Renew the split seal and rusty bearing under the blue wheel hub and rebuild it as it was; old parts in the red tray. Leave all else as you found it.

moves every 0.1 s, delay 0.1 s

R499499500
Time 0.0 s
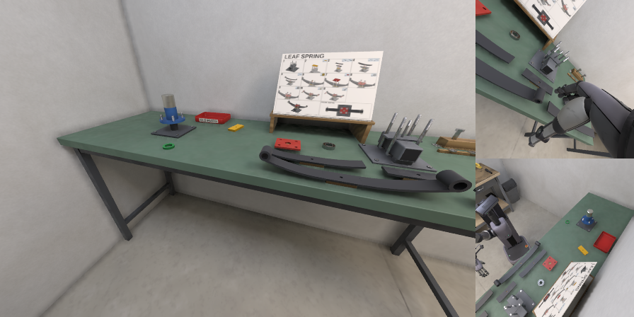C530 R617529309500600500557500582081t513490603i518589604m503590605r489590602e569529242 E535530

E490506
E464522
E432542
E405559
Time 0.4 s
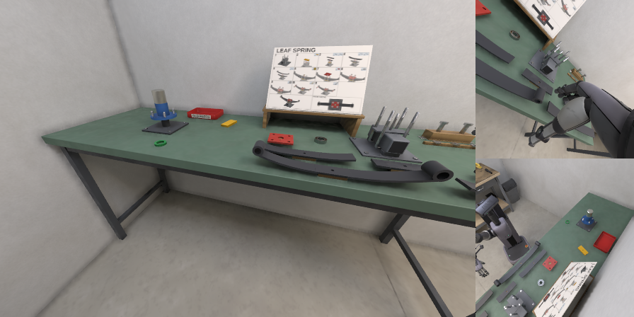C534 R607527322500600500547500588081t513490603i518589604m503590605r489590602e567528251 E529534

E397564
E410556
E441536
hold
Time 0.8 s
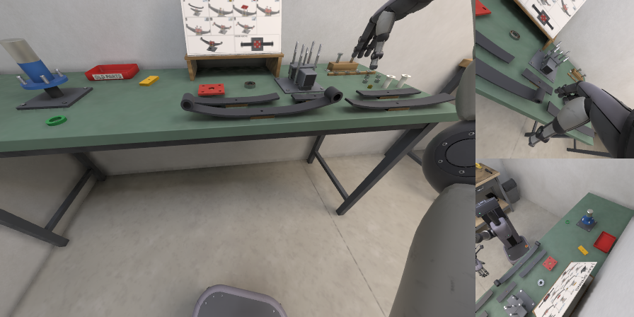C547 R563522358500600500510500599081t513490603i518589604m503590605r489590602e553523276 E507547

hold
hold
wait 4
R499497499e500497499
R499494499e500494499
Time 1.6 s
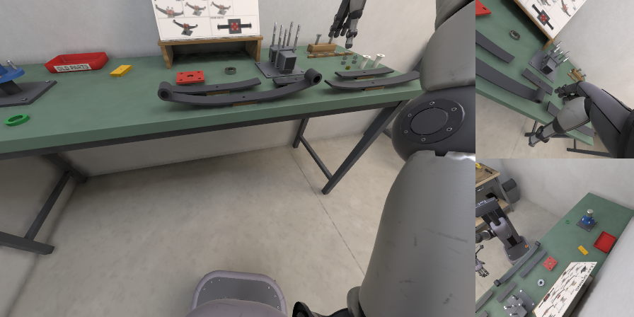C549 R558521361500600500507500600081t513490603i518589604m503590605r489590602e551522279 E504549

R499490499e500490499
R499486499e500486499
R499481500e500481499
R499477500e500477500
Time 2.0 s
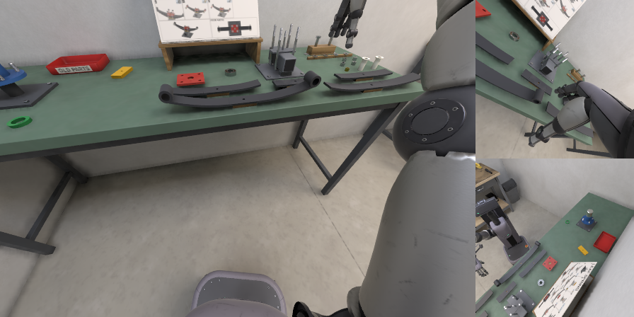C549 R558521360500600500506500600081t513490603i518589604m503590605r489590602e551522278 E504549

R499473500e499476503
R499469500e497482510
R498465499e495486515
R498465500e496483513
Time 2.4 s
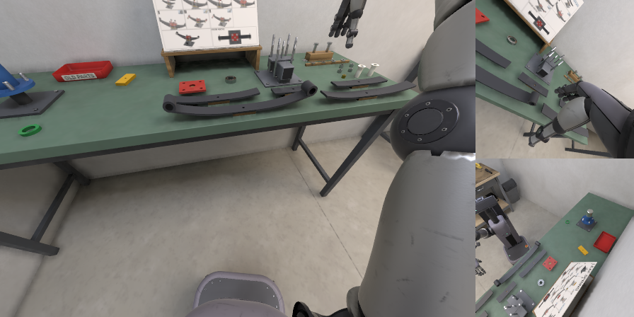C549 R558521360500600500507500600081t513490603i518589604m503590605r489590602e550523281 E504549

R498467500e498477506
R499468499e499473502
R500469499e500471500
R499469500e500471500
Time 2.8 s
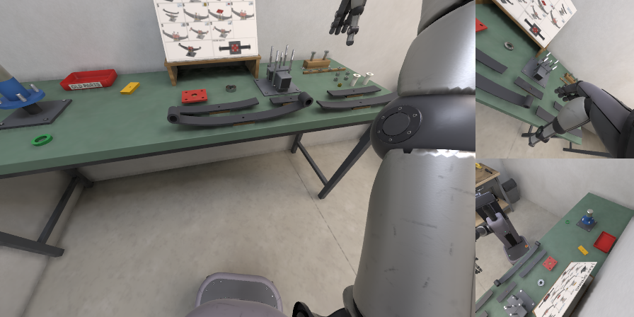C549 R558520360500600500507500600081t513490603i518589604m503590605r489590602e550526283 E504549

R499469500e500471500
R499469500e500471500
R499469500e500471500
R499469500e500471499
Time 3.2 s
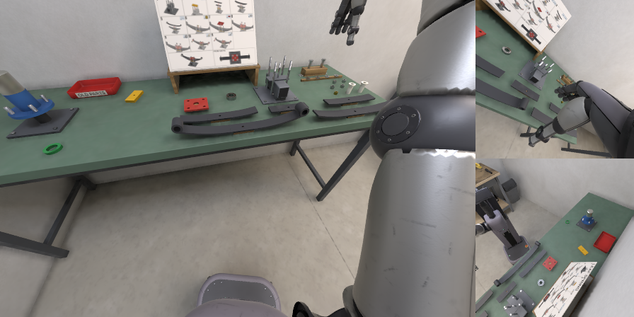C549 R558520360500600500507500600081t513490603i518589604m503590605r489590602e550525283 E504549

R499469500e500470499
R499470500e501470499
R499470500e500470499
R499469500e500471500
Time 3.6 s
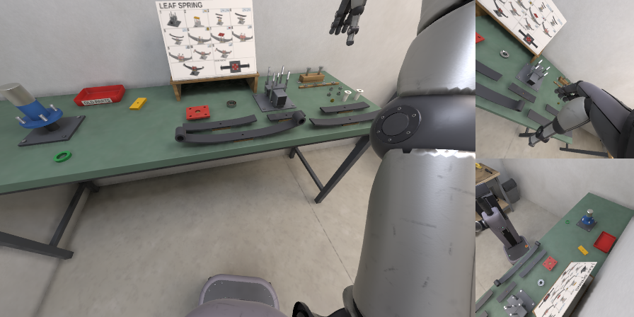C549 R558520360500600500507500600081t513490603i518589604m503590605r489590602e550525283 E504549

R499468500e500471500
R499468499e500471500
R499468499e500471500
R499468500e500471500
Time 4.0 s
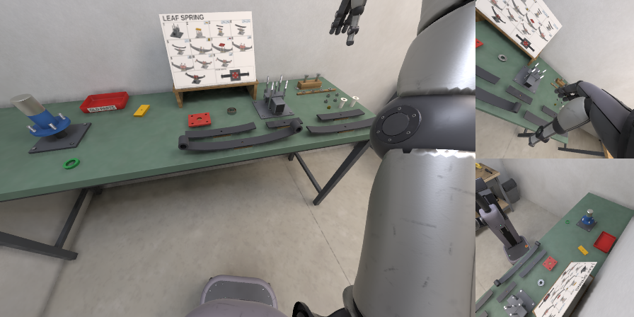C549 R558520360500600500507500600081t513490603i518589604m503590605r489590602e550525283 E504549

R499469500e500471500
R499470500e500470499
R499470500e500470499
R499469500e500470499
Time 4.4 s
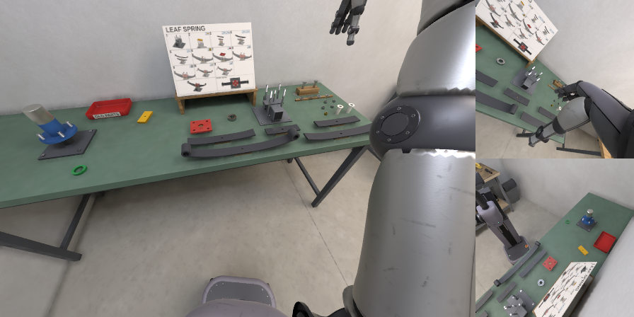C549 R558520360500600501507499600081t513490603i518589604m503590605r489590602e550526283 E504549

R499468500e500471500
R499468499e500471500
R498469499e500471500
R498469500e500471499
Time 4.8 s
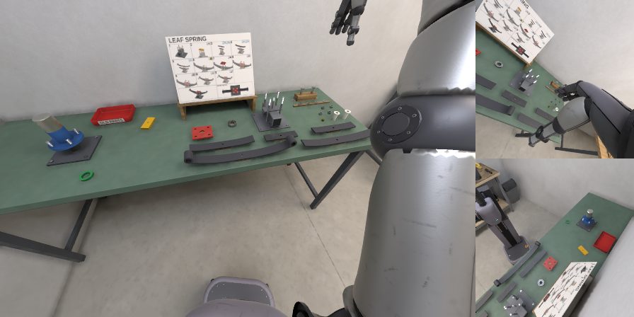C549 R558520360500600501507499600081t513490603i518589604m503590605r489590602e550525283 E504549

R498470500e500470499
R499469500e500470499
R499469499e500470499
R499471499e501468496
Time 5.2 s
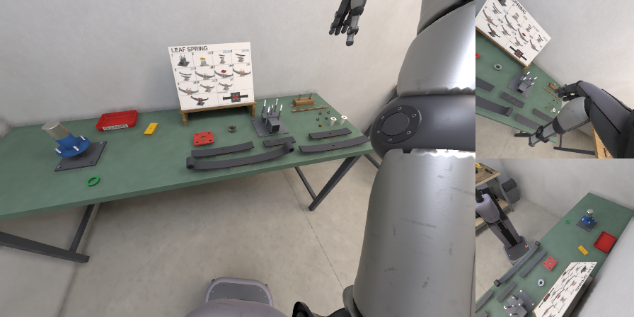C549 R558520360500600500507500600081t513490603i518589604m503590605r489590602e550526283 E504549

R499474499e504461488
R499478499e506460484
R499482499e504469487
R498487499e502481494
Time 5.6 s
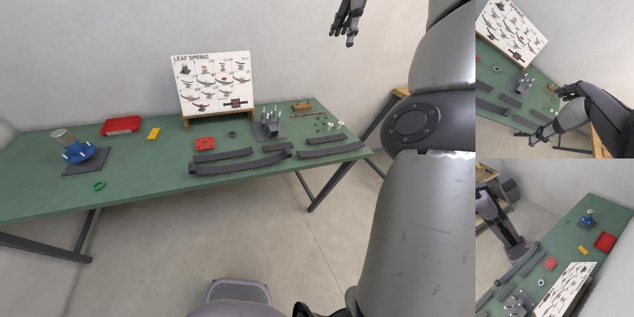C549 R558521360500600500507500600081t513490603i518589604m503590605r489590602e551521279 E504549

R498492499e500491498
Re500497500
hold
hold
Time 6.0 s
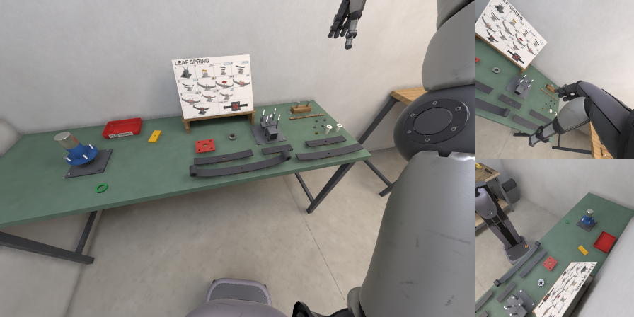C549 R558521360500600500507500600081t513490603i518589604m503590605r489590602e551522278 E504549

hold
B501501500
B502505501
R498499500 B504511503
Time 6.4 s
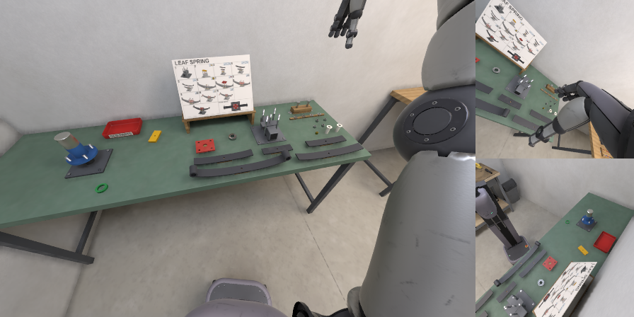C549 R558521360500600500507500600081t513490603i518589604m503590605r489590602e551522279 E504549

B507518504
B510524505
B512529507
B514534508
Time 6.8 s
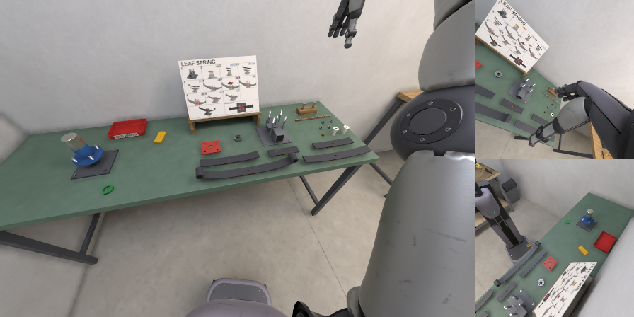C549 R558521361500600500506500600081t513490603i518589604m503590605r489590602e551522279 E504549

B516539509
B517544510
B519549511
B521554512
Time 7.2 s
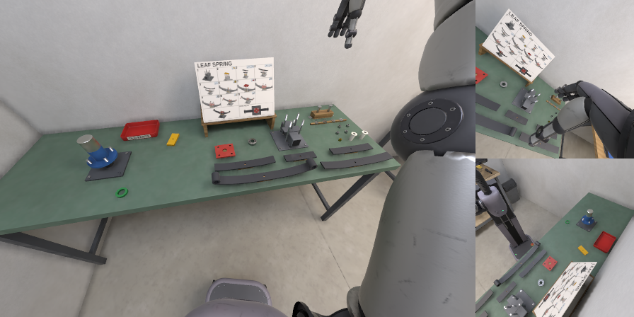C549 R558521361500600500507500600081t513490603i518589604m503590605r489590602e553522277 E504549

B523557513
B524560514
B525563515
B526566515
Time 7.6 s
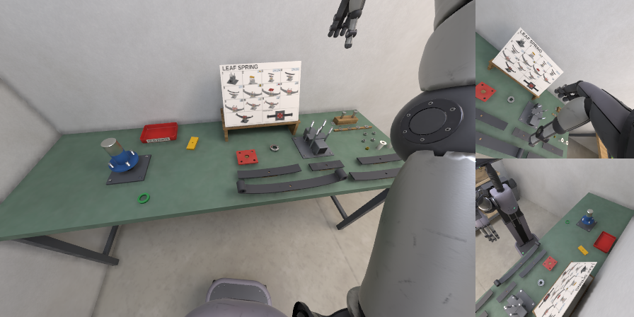C549 R558521361500600500506500600081t513490603i518589604m503590605r489590602e554522277 E504549

B526568516
B527569516
B527570516
B528570516
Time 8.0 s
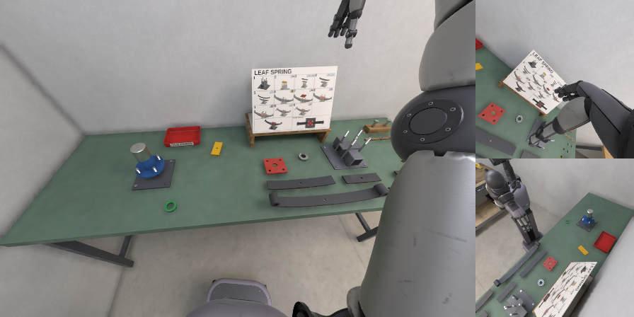C549 R558521361500600500507500600081t513490603i518589604m503590605r489590602e551522279 E504549

B528570517
B528570516
B527569516
B526567515
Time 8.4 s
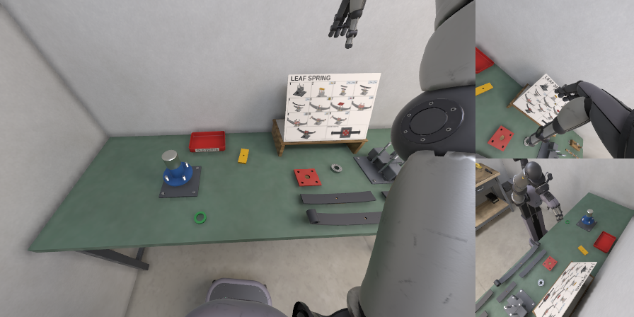C549 R558521361500600500507500600081t513490603i518589604m503590605r489590602e551522278 E504549

B525565515
B524562514
B523559514
B522555513
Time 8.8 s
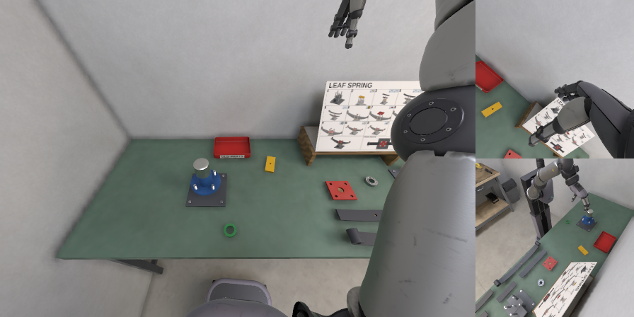C549 R558521361500600500507500600081t513490603i518589604m503590605r489590602e551522278 E504549

B521551512
B519547511
B517542510
B515537508
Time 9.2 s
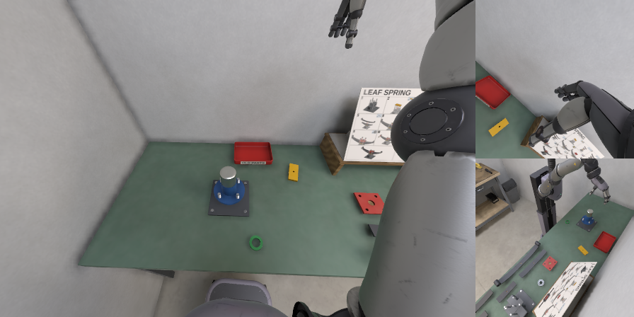C549 R558521361500600500507500600081t513490603i518589604m503590605r489590602e552522278 E504549

B513532507
B510526506
B508520505
B506515504
